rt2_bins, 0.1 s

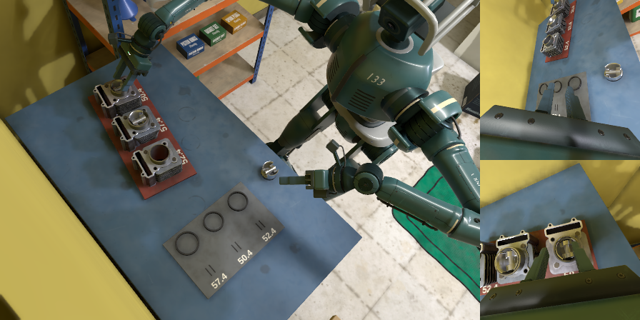R 660 -405 928, 58 3 -82, 3 -100 -1, 45. L 420 146 1003, 58 -58 -57, -70 0 -71, 22. Base. Camera 834 380 1866, -34 -35 -87, -85 51 13

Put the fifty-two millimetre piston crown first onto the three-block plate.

0 116 145 127 128 128 128 142 128 128 128 128 128 128 203 128 128 128
